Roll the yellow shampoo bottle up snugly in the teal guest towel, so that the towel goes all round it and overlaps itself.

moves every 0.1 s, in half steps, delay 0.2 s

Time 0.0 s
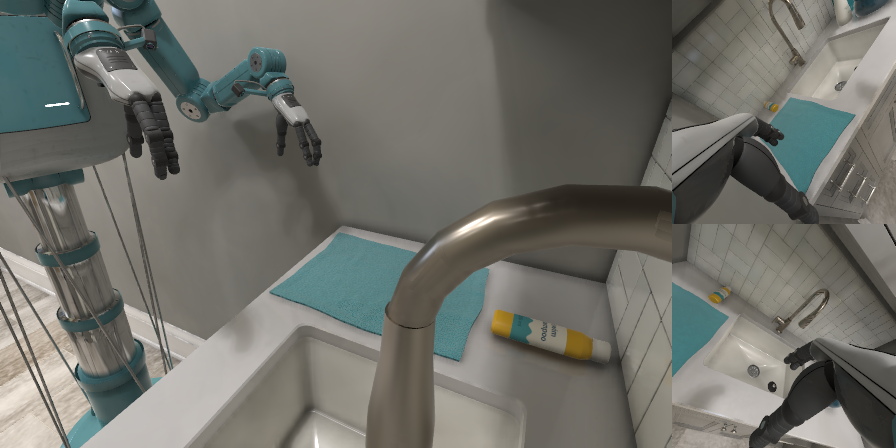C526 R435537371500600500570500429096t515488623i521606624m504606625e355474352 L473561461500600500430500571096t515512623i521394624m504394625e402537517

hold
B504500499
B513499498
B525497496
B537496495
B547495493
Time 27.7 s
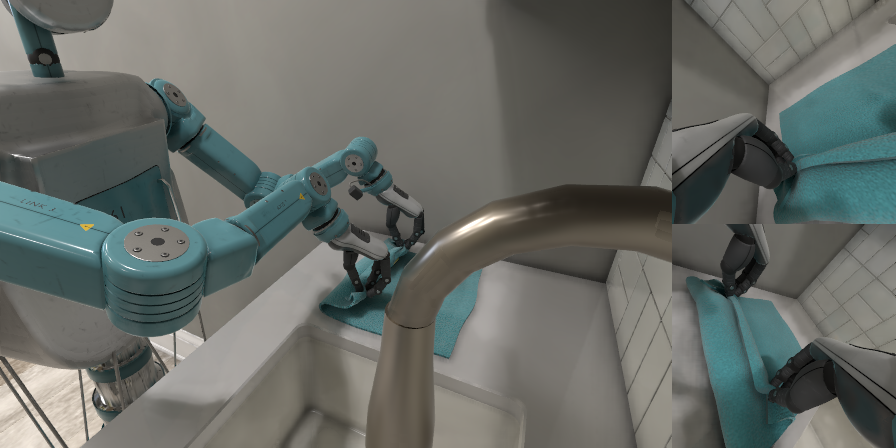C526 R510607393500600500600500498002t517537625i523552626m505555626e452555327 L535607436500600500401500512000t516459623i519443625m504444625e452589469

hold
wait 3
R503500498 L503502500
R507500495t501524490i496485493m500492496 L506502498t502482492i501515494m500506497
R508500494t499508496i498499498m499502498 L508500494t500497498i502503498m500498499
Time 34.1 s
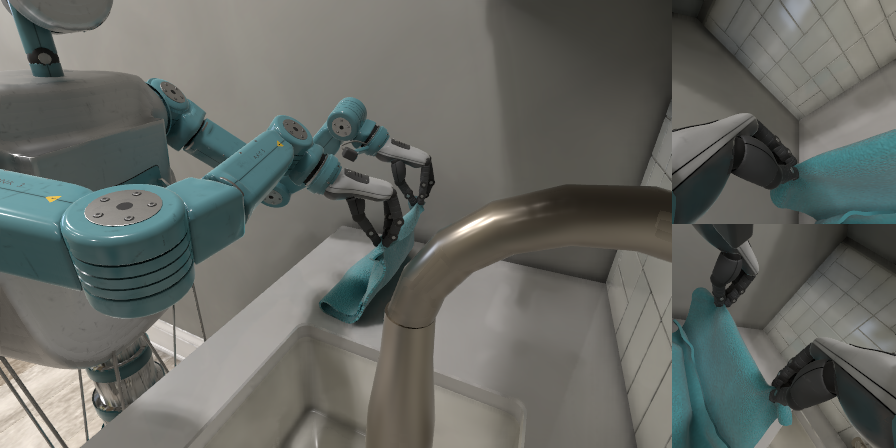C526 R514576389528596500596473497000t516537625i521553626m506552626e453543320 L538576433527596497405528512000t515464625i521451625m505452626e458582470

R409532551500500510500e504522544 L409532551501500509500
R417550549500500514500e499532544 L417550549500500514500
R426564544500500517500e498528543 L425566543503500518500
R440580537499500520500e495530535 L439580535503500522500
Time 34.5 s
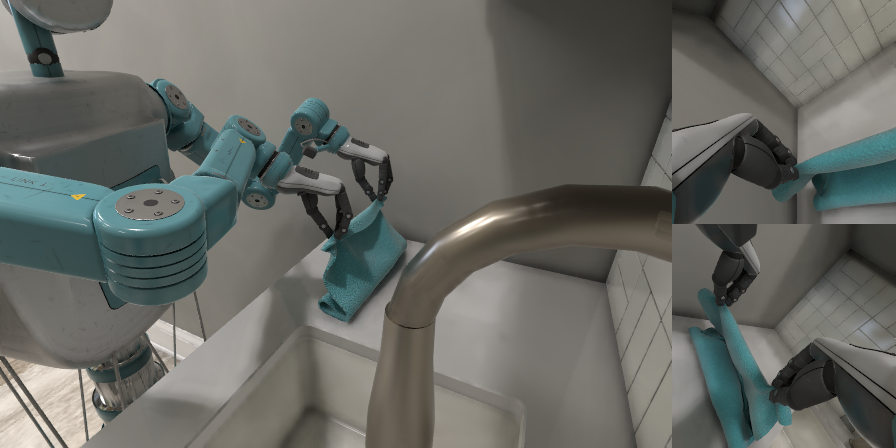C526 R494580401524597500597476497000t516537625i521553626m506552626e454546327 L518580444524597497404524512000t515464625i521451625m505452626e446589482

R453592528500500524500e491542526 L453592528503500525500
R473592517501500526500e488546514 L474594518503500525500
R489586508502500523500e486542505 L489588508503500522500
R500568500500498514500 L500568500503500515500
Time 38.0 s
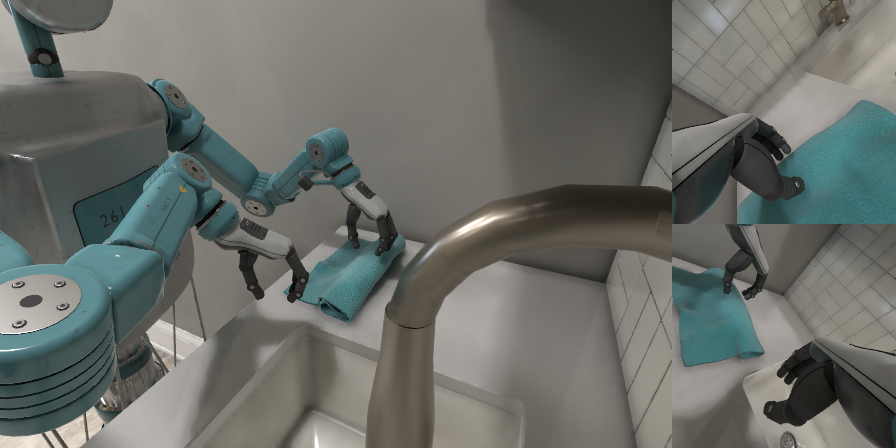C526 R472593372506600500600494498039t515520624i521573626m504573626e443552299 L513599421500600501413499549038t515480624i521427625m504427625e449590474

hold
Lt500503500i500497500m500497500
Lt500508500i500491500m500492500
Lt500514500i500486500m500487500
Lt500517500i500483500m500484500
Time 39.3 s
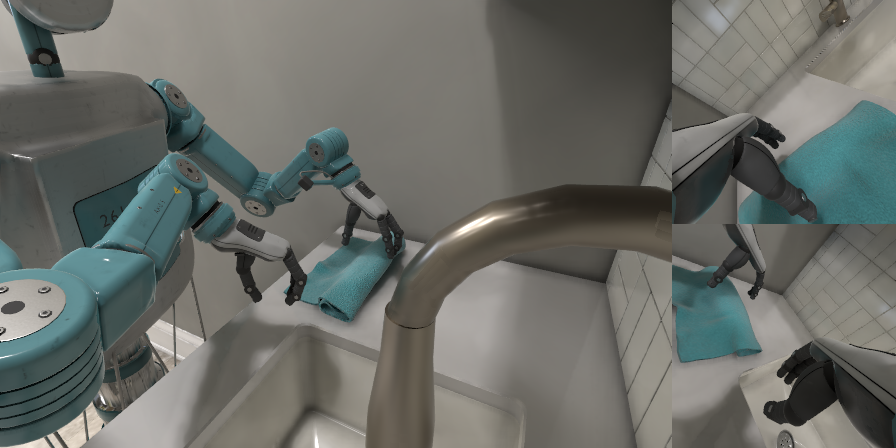C526 R472593370507600500600493497039t515520624i521573626m504573626e442552298 L513599421500600500413500549093t515507625i521400626m504400625e448590474

L502546499498504497500
L502542499
L500532500
L500518500
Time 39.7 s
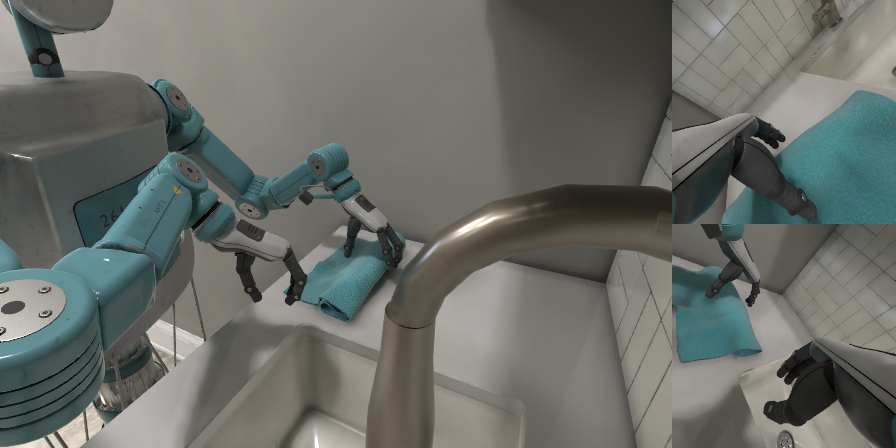C526 R472593370507600500600493498039t515520624i521573626m504573626e442552298 L514608420503600498415504553093t515507625i521400626m504400625e444593476

hold
hold
hold
Lt500496500i500505500m500506500
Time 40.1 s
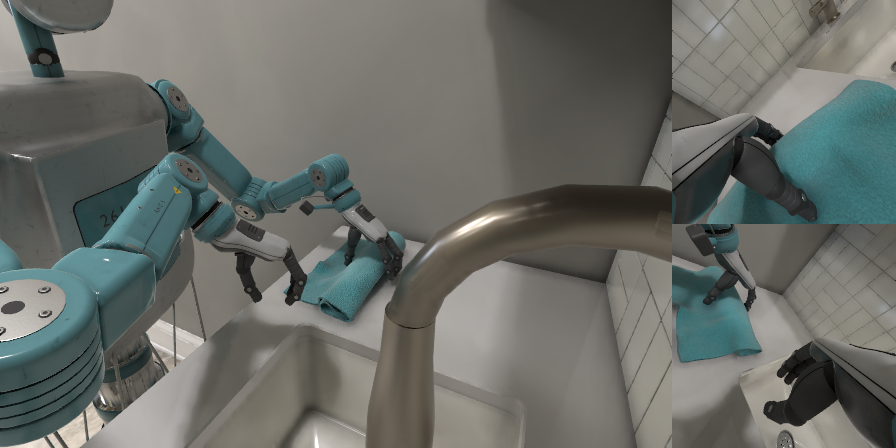C526 R472593370507600500600493497039t515520624i521573626m504573626e442552298 L514612420503600498415504553093t515507625i521400626m504400625e442594476

Lt500490500i500511500m500511500
Lt500490500i500511500m500512500
Lt500491499i500510499m500512500
Lt500490500i500511500m500512500
Lt500489500i500511500m500512500
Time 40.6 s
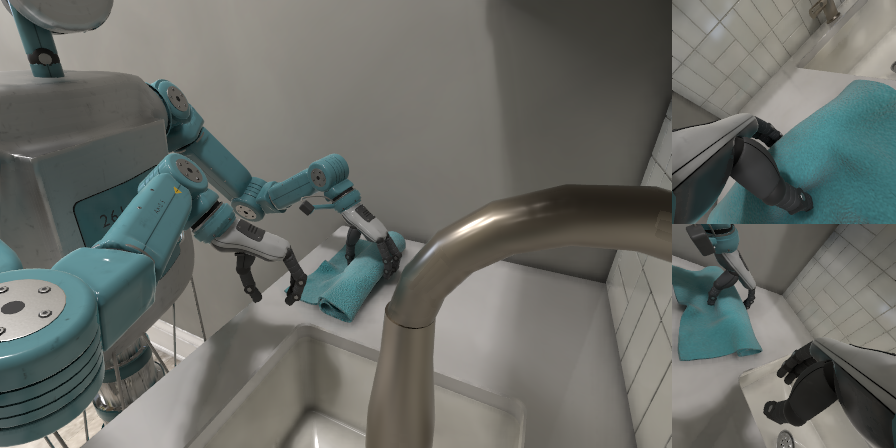C526 R472593370507600500600493497039t515520624i521573626m504573626e442552298 L514612420503600498415504553072t515498625i521411626m504411625e442594476

Lt500488500i500512500m500512500
Lt500501500i500512500m500500499
Lt500492500i500504500m500503499
Lt501481499i499509498m500506498
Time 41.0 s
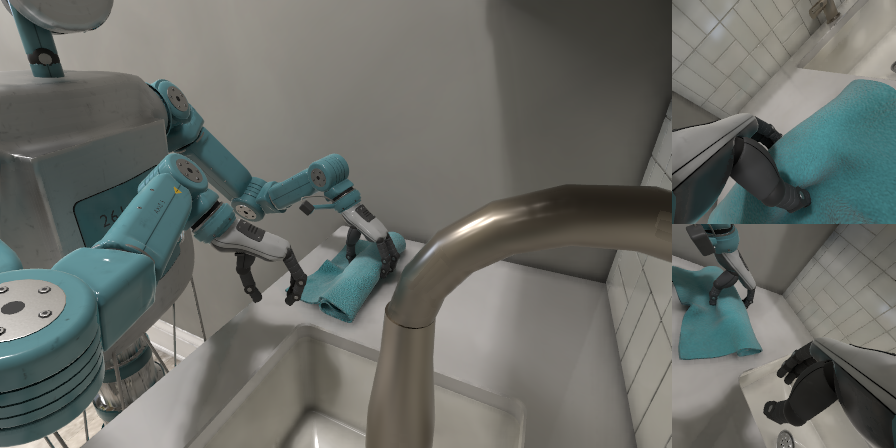C526 R472593370507600500600493497039t515520624i521573626m504573626e442552298 L514612420503600498415504553062t515495624i521419626m504419626e442594476

Lt502472498i499513497m500509498
hold
Lt502474497i500515498m501509498
hold
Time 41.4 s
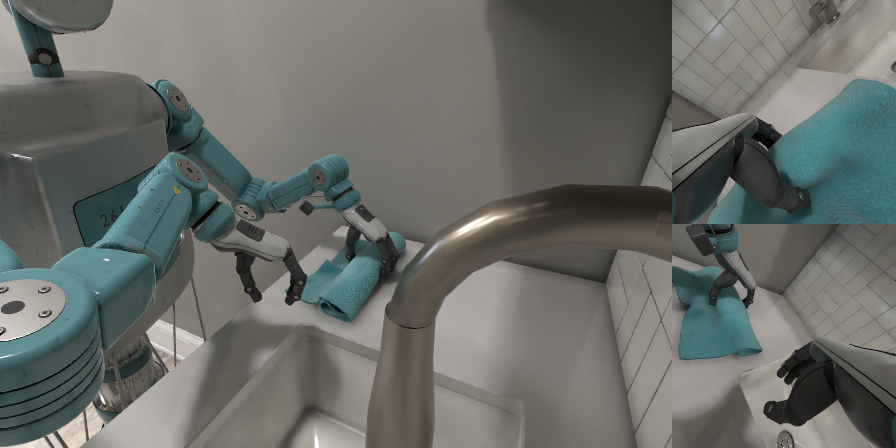C526 R472593370507600500600493498039t515520624i521573626m504573626e442552298 L514612420503600498415504553060t515495624i521420625m504420625e442594476

hold
Lt501474498i499515498
L505488497500498500500m500510499
L513470491500496500500
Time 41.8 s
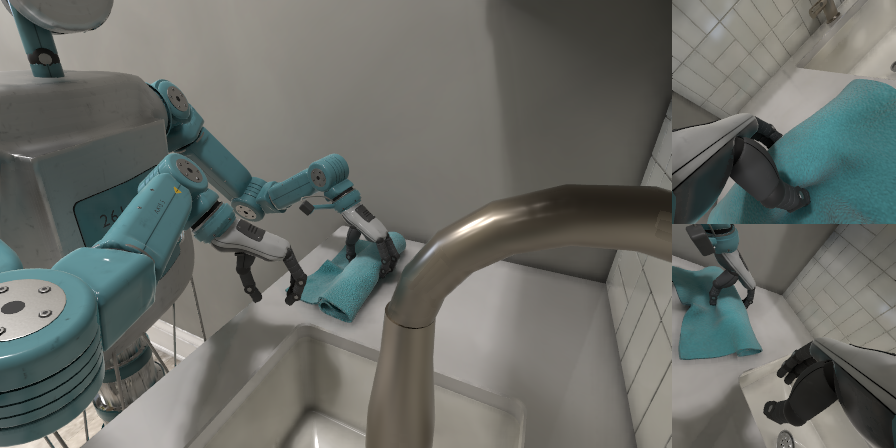C526 R472593370507600500600493497039t515520624i521573626m504573626e442552298 L514612420503600498415504553060t515494624i522420625m504420625e442594476

L524446486499496498500m500510498
L537426479497494495500
L549420473496494491500
L560424468495496489500
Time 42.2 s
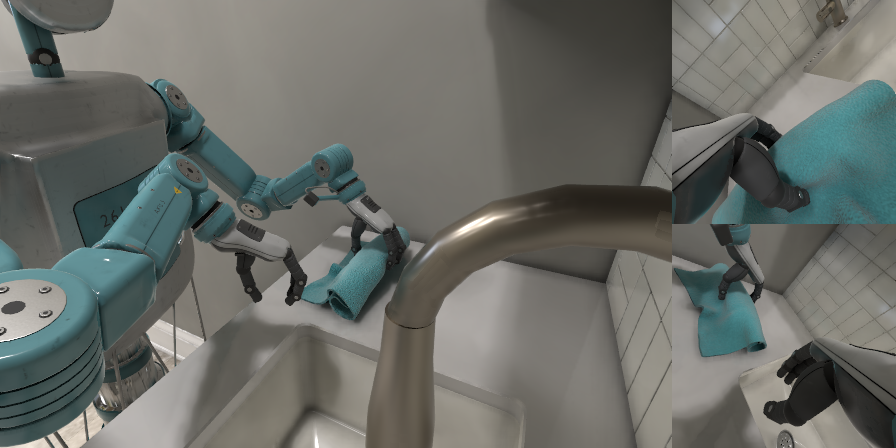C526 R472593370507600500600493497039t515520624i521573626m504573626e442552298 L518604418504600497414505551060t514494624i521419625m504420626e446592473

L565430464492498486500
L567434463491500484500
L537462479491500484500
L487506506494500487500t502474497
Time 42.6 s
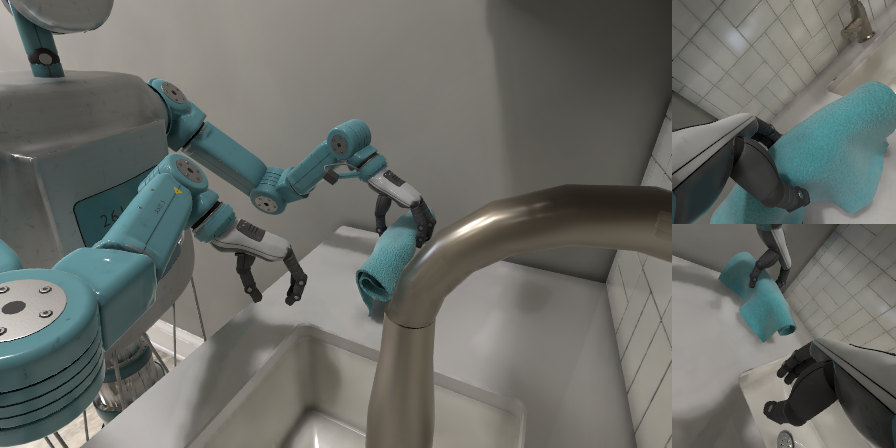C526 R472593370507600500600493497039t515520624i521573626m504573626e442552298 L532588410513599493414515548059t514494624i521420625m504420626e457585465

L452540529497500492500
R498500501 L443548533t502476497i500515498m500511498
L445546529
L448542527501500504500
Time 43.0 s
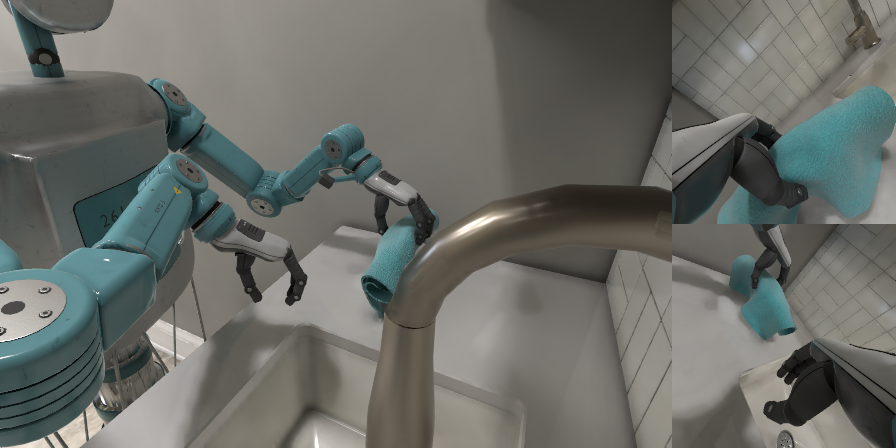C526 R472593371507600500600493498039t515520624i521573626m504573626e442552298 L529591412520597489415523548053t515489624i521422625m504421625e454587467

L452536526503500508500t502476496i499516497
L455534527504500509500t502475496
L458532524506500508500
L461530520507500510500
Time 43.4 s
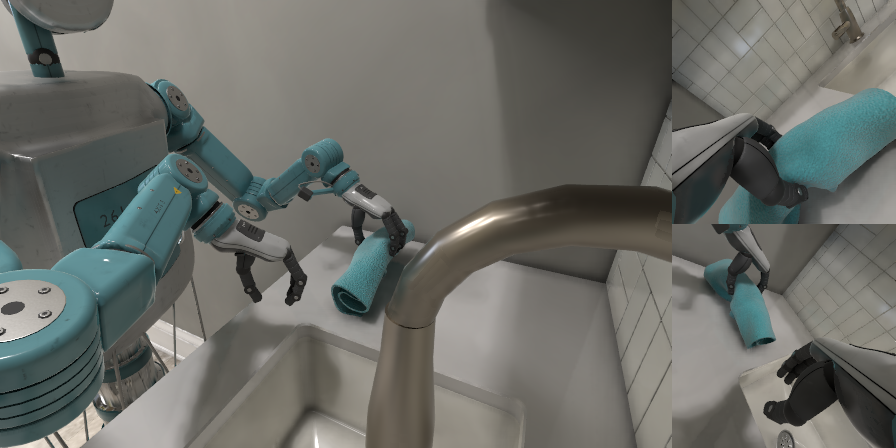C526 R472593370507600500600493498039t515520624i521573626m504573626e442552298 L518600418517598490414520548053t515490624i521423625m504422626e443594475

L463528521506500513500
L465526520506500513500
L471524515506500513500
L482522510505500511500m500511497
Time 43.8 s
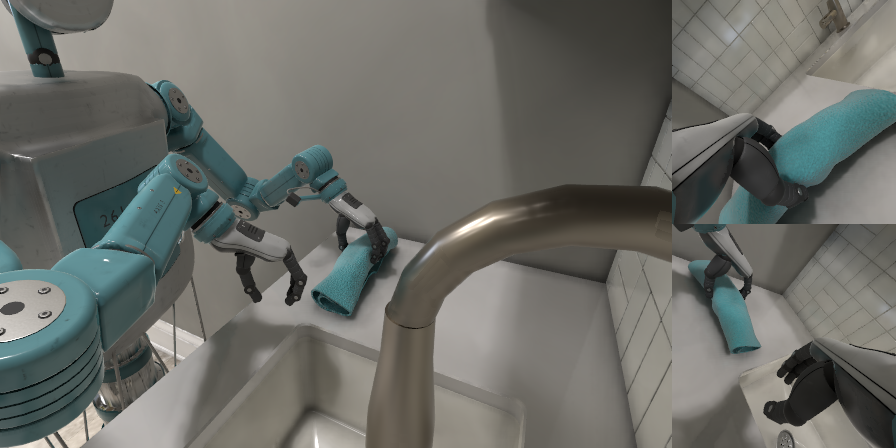C526 R472593370507600500600493497039t515520624i521573626m504573626e442552298 L509606423510599494413511549053t515489624i521423625m504422626e437596480

L491516504505500507500
hold
hold
hold
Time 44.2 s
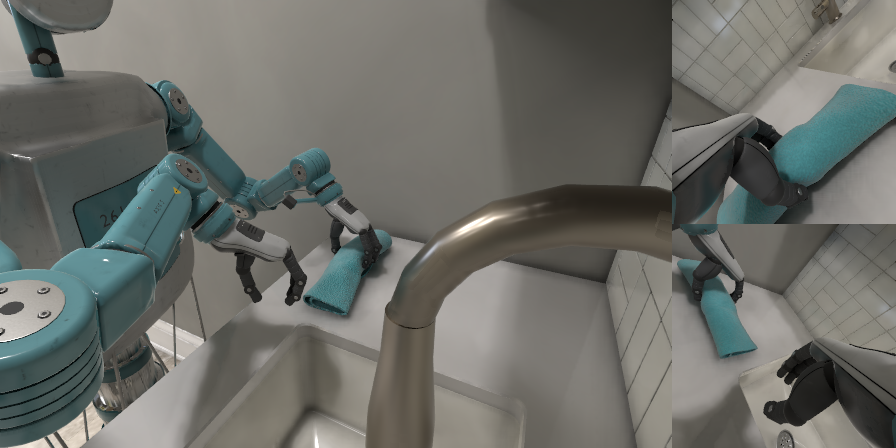C526 R472593370507600500600493497039t515520624i521573626m504573626e442552298 L506610425504600498413505549052t515489624i521422625m504422625e435596481

L500498500500500500500
hold
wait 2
L500498500
hold
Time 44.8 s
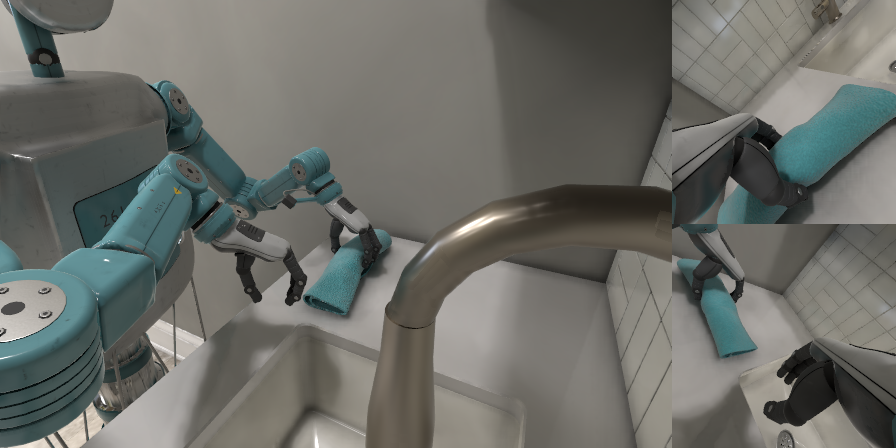C526 R472593370507600500600493497039t515520624i521573626m504573626e442552298 L506609425504600498413505549052t515489624i521423625m504422625e436596481

hold
hold
L500498500
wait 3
L500500500
Lt501483498i500509499m500505499
Lt500499501i500494501m500493500
Lt500511500i500483500m500483500
Lt500514500i500482500m500483500
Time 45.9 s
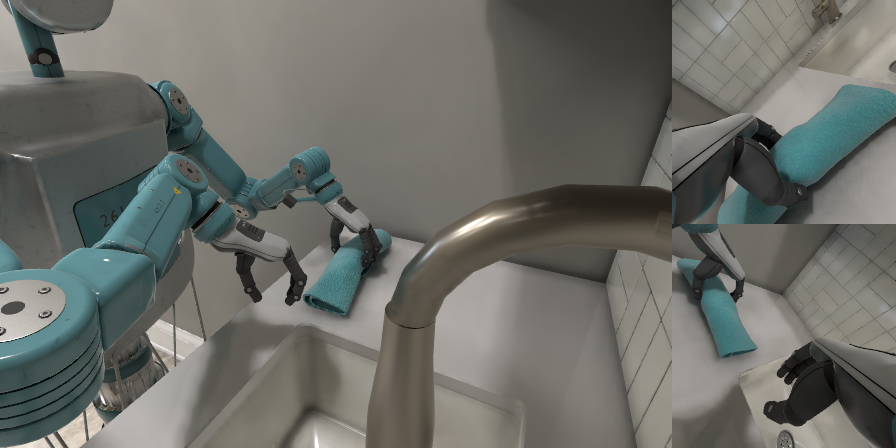C526 R472593370507600500600493497039t515520624i521573626m504573626e442552298 L506609425504600498413505549053t515489624i521423625m504422625e436596481

L500500500t500514499i500486499m500487499
Lt500507499i500495499m500495499
Lt500501500m500499500
Li500501500
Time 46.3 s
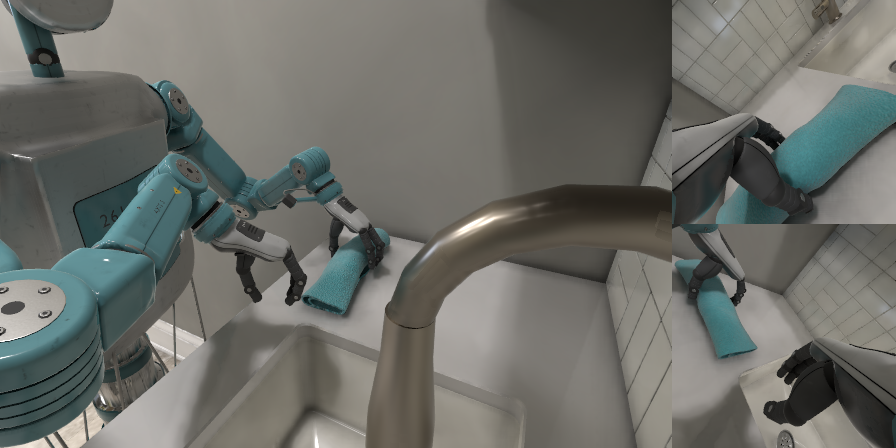C526 R472593370507600500600493497039t515520624i521573626m504573626e442552298 L506609425504600498413505549083t515502625i521404626m504404626e436596481

hold
hold
L500488500501500502500
L500472500500500503500
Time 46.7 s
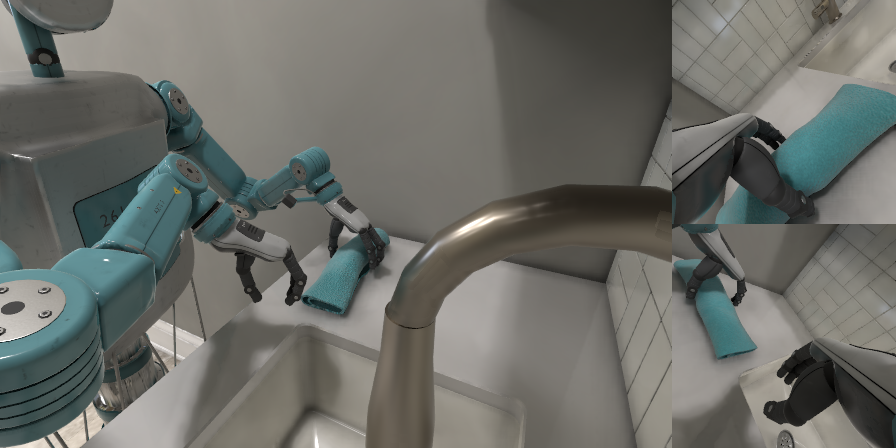C526 R472593370507600500600493497039t515520624i521573626m504573626e442552298 L506609425504600498413505549085t515503624i521404625m504403625e436596481

L503446498498500501500
L511426495498500497500
L524416488496500491500
L533418481492500486500
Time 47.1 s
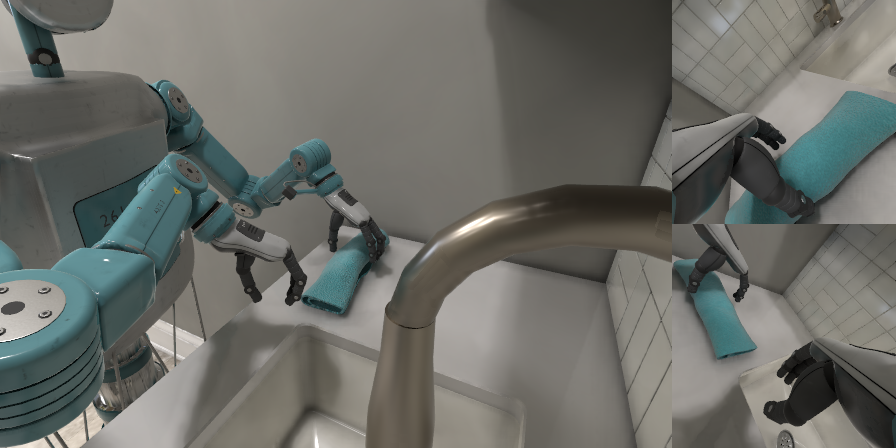C526 R472593370507600500600493497039t515520624i521573626m504573626e442552298 L506603425503600498413504549085t515503625i521404625m504403626e440594481

L535424480492500486500
L533432481492500486500
L525450487495500489500
L516468491495500493500
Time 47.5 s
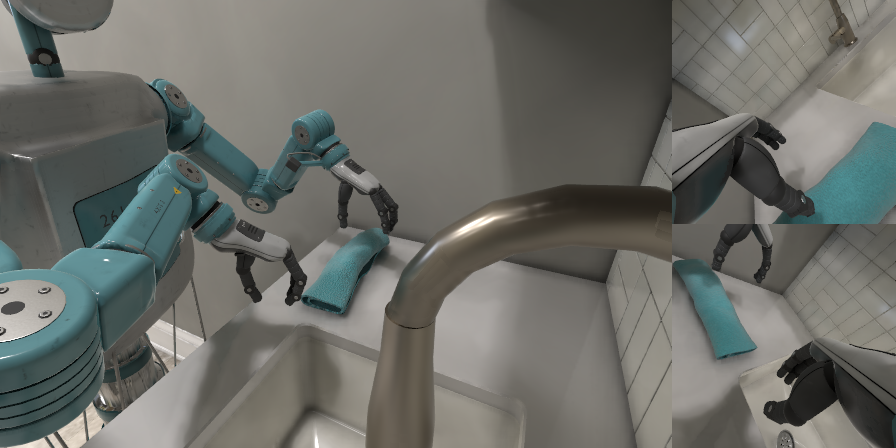C526 R472593370507600500600493497039t515520624i521573626m504573626e442552298 L512585421512599493414514548085t515503625i521404625m504403626e449588476

L508482494497500495500
hold
hold
hold
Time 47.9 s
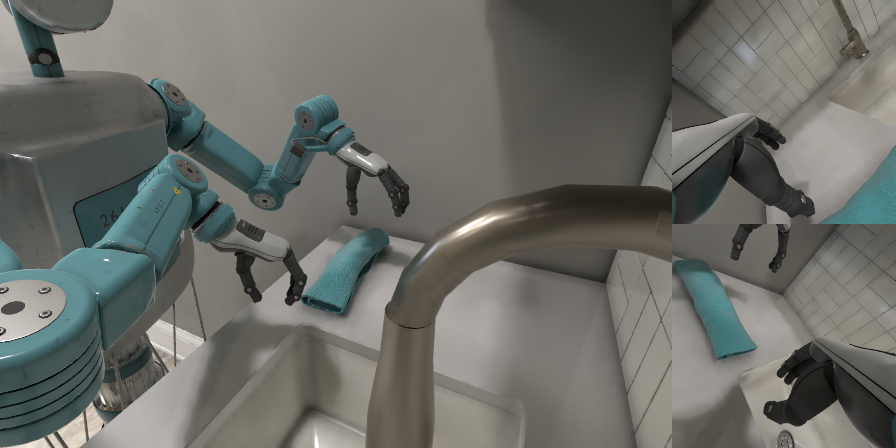C526 R472593370507600500600493498039t515520624i521573626m504573626e442552298 L517577419518598490415520548085t515503625i521404625m504403626e454586474

hold
hold
hold
hold
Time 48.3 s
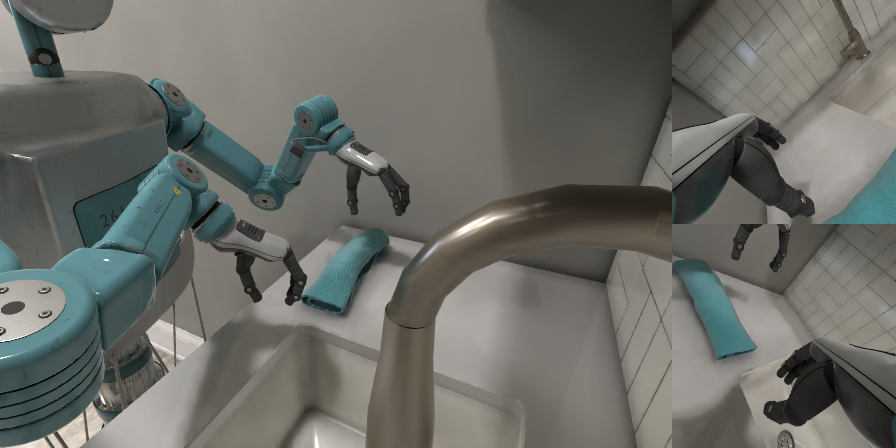C526 R472593370507600500600493498039t515520624i521573626m504573626e442552298 L517577419518598490415521548085t515503625i521404625m504403626e454586474

hold
hold
hold
hold
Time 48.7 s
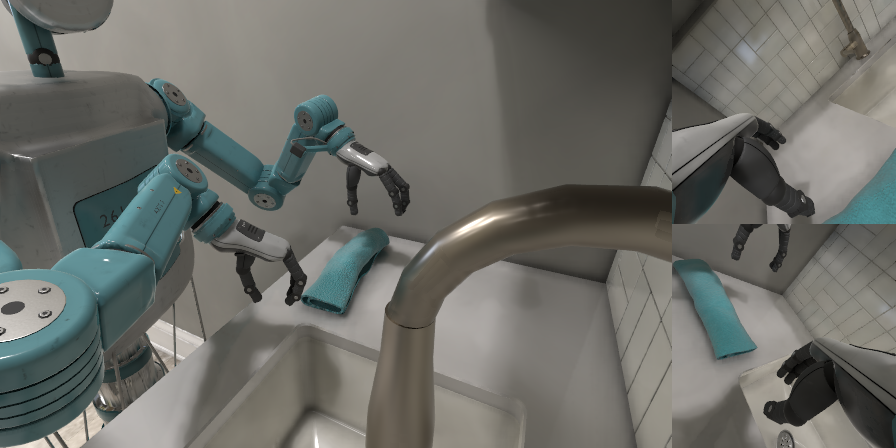C526 R472593370507600500600493497039t515520624i521573626m504573626e442552298 L517577419518598490415521548085t515503625i521404625m504403626e453586474

done
